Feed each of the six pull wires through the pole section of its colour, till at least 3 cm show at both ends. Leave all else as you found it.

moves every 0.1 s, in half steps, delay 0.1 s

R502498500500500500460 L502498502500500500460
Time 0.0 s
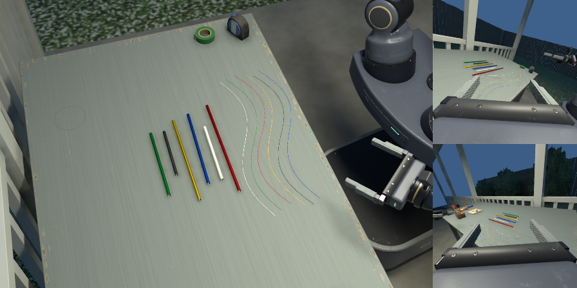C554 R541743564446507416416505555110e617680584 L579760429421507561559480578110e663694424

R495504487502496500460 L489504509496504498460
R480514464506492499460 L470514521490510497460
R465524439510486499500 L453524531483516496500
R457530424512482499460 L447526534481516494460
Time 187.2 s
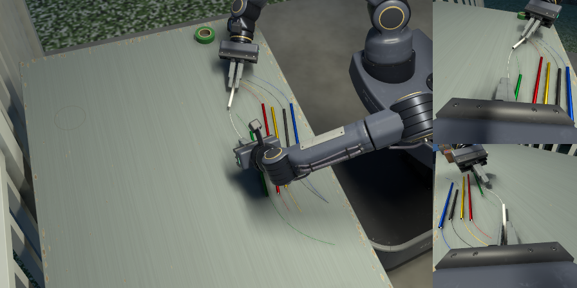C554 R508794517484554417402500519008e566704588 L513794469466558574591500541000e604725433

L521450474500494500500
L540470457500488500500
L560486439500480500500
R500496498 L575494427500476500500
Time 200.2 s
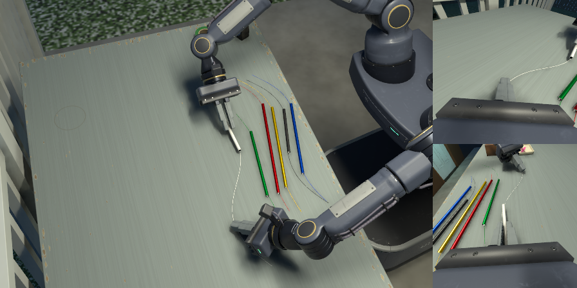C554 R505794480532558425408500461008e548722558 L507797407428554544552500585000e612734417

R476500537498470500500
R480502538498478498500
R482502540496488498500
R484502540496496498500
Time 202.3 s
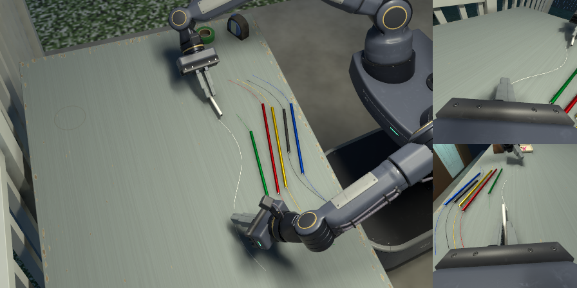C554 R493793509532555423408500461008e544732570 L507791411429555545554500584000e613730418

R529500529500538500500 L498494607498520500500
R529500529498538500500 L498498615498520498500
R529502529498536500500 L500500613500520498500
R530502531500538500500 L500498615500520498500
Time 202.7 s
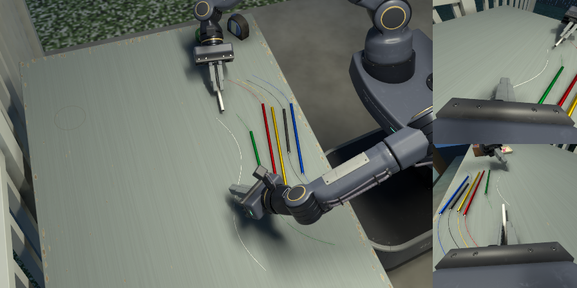C554 R499794515510554416401499487008e553717580 L506790433436556553565500576000e611724423

R529500529500538500500 L498498613500520500500
R529500529500534498500 L498498615498520500500
R523502526500528498500 L500502611498520498500
R516500516500520500500 L500500615498522498500
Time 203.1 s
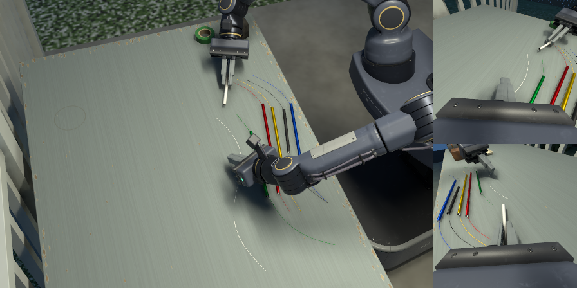C554 R504794520491554416401500511008e562708588 L506790453444556561574500568000e608722430

L500500613500520498500
R504498500 L501500604500518500500
L501504582500516500500
L502512554500512500500
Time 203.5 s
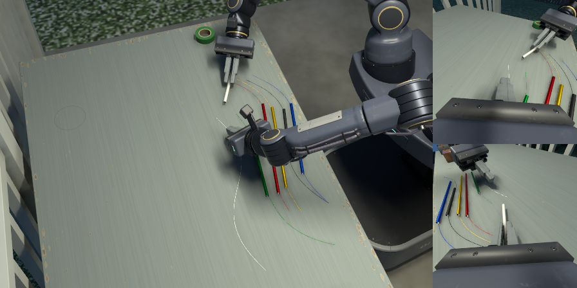C554 R505795522484554417402500519008e565705590 L505791478454557568583500555000e603721438

L501526528
L501530506
L502526500
L508514499
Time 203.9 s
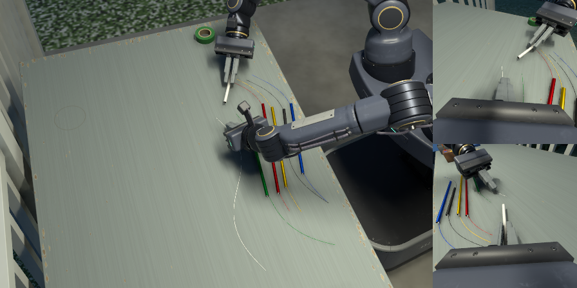C554 R505795522484554417402500519008e565705590 L505796484457557570585500552000e599724441

L514506498
L520504498
L522504498
L522504498
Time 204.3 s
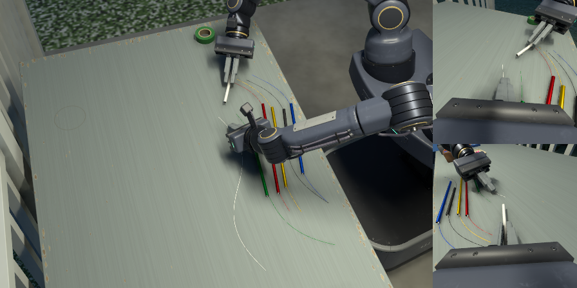C554 R505795522484554417402500519008e565705590 L507797484457557570585500552000e600724440

L522504498
L518500498
L514492496500500498509
L508482497498500498500
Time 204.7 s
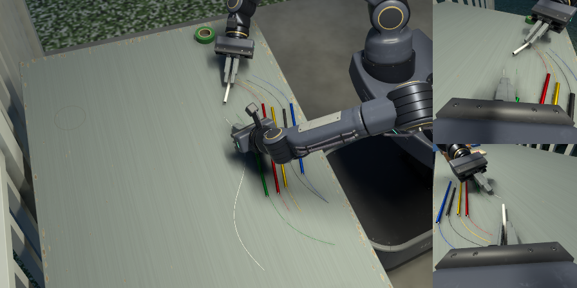C554 R505795522484554417402500519008e565705590 L510797484457557570585500552000e602722438

L502474500496500498500
L500478504489500493500
L498490504480500486500
L499500506472500481500
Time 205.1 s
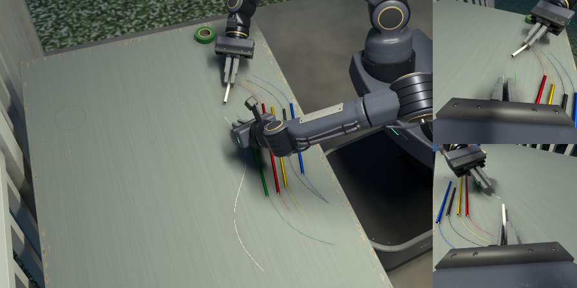C554 R505794522484554417402500519008e565705590 L510793484459562567585500553008e603719441

L499502506468498479500
L499502506468498479500
L498502504468498479500
L500502502470498481500
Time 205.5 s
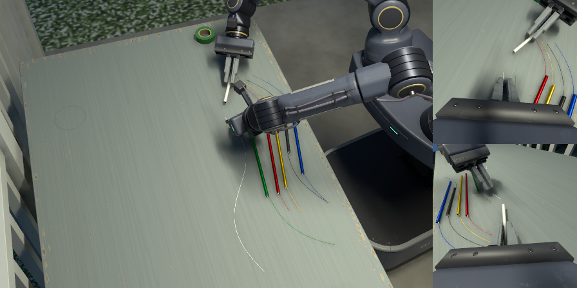C554 R505794522484554417402500519008e565705590 L509794485469580551585499553008e600715455

L500502504470498481500
L500502504468498481500
L498500504468498479500
L500498504468498479500
